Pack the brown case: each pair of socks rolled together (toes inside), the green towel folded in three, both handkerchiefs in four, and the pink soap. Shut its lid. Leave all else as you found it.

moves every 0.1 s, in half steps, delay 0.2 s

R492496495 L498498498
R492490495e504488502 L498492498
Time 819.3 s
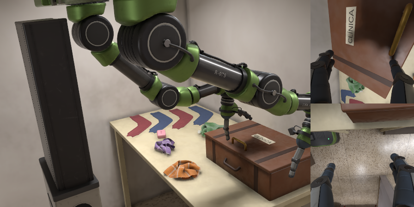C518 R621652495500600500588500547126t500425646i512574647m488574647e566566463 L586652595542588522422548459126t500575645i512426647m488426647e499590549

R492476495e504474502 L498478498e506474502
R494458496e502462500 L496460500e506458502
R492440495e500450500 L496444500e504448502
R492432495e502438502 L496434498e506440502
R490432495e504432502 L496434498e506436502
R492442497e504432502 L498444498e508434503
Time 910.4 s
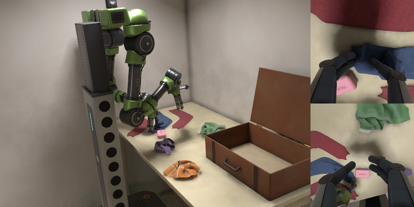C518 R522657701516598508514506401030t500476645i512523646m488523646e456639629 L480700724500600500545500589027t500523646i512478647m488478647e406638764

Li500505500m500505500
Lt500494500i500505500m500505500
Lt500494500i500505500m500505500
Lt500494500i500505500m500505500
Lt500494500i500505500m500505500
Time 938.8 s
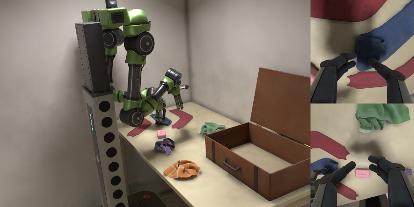C518 R522657701516598508514506401030t500476645i512523646m488523646e456639629 L495694747508599515545483588028t500523645i512478647m488478646e403638755

L498524500
L498514500
hold
hold
Lt500501501
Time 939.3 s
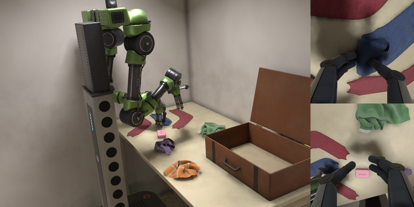C518 R522657701516598508514506401030t500476645i512523646m488523646e456639629 L495698747508598516545482587028t500523645i512478647m488478646e403638756

hold
Lt500499501i500502500m500502500
Lt500496500i500505500m500505500
L500504502496500502500t500495500
L502506504t500495500i500505500m500505500
L501506506494500503500t500501500i500505500m500505500
L501506506494500503500t500501500i500505500m500505500
L501506506494500503500i500505500m500505500
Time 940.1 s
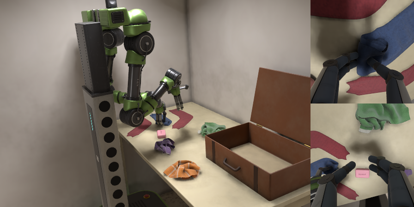C518 R522657701516598508514506401030t500476645i512523646m488523646e456639629 L495698747508599515545483588019t500520645i512484647m488483647e403638755

L503508506494500503500i500505500m500505500
L503508506494500503500i500506500m500506500
R500500500 L503508508494500503500i500506500m500506500
L503508508494500503500i500507499m500506499
L503508508494500503500i500507499m500507499
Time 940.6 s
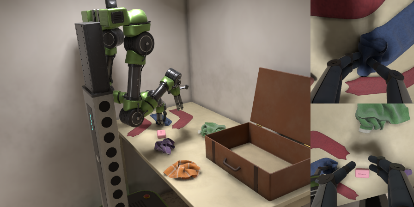C518 R522656701516598508514506401030t500476645i512523646m488523646e456639629 L495698748506599511546487588013t500519644i512489648m488489647e402638753

L503510508494500503500i500508499m500507499
L501510506496500504500m500507499
Li500507499m500507499
Lt500498500i500506497m500505497
Lt500492498i500509495m500509495
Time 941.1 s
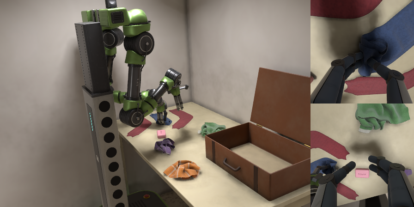C518 R522657701516598508514506401030t500476645i512523646m488523646e456639629 L496698749505600509546490588009t500520644i512494648m488494648e403638752

Lt500488496i500512493m500512494
Li500511495
hold
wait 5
L498498504490494505500
L497486508483486509500
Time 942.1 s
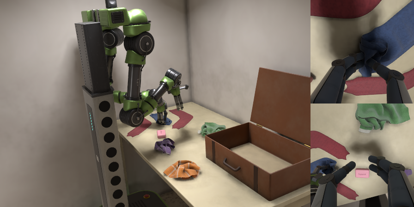C518 R522657701516598508514506401030t500476645i512523646m488523646e456639629 L496699749505600509546490588004t500518643i512496647m488497646e403639752

L499476510477480512500
L499470512477478512500
L499466516479478508500
L498466520483478507500
L496466522488478505500
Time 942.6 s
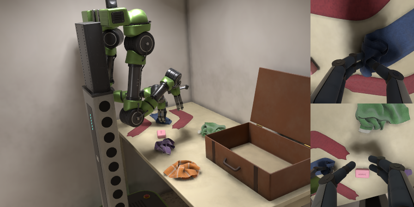C518 R523657701515598508514506401030t500476645i512523646m488523646e456639629 L496694751498600496535505593003t500517643i512497647m488497646e405639748

L496468526490476503500
L495466536488472503500
L496466548486468503500
L493470556484464503500
L493476562482462502500
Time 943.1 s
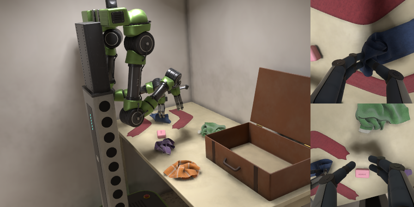C518 R523657701516598508514506401030t500476645i512523646m488523646e456639629 L495687757498599485517515597003t500517643i512497647m488498646e408640744

L491488565482462502500
L493496566482462501500
L491508561482462501500
L491516557484462499500
L492524549484464497500
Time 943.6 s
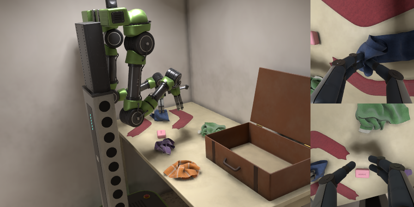C518 R523657701516598508514506401030t500476645i512523646m488523646e456639629 L494685770503596472491528596003t500517643i512497647m488498646e414641740

L493532542484466497500
L495538532482476497500
L496540522484486495500
L497528512488494495500
L498516506494498498500
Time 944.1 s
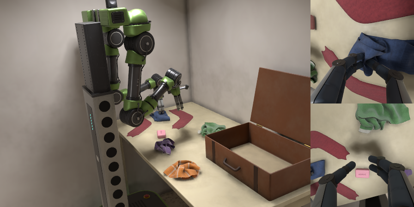C518 R523657701516598508514506401030t500476645i512523646m488523646e456639629 L493691778511592462473540588002t500517643i512497647m488498646e418642739

hold
hold
hold
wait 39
L498500502506500500500m500508496
L498500504510500503500t500494499i500504497m500502498
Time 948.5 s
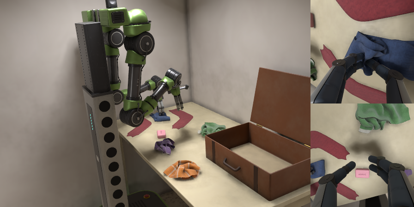C518 R523657701516598508514506401030t500476645i512523646m488523646e456639629 L493693778513591460473542586002t500517643i512497647m488498646e419642739

L498500506514500503500t500501501i500491500m500490500
L497500508516500505500t500506502i500482500m500481500
L497500508516500505500t500508502i500482500m500481501
L497500508516500505500t500507501i500485499
L498500506514500503500t500503500i500493500m500494500
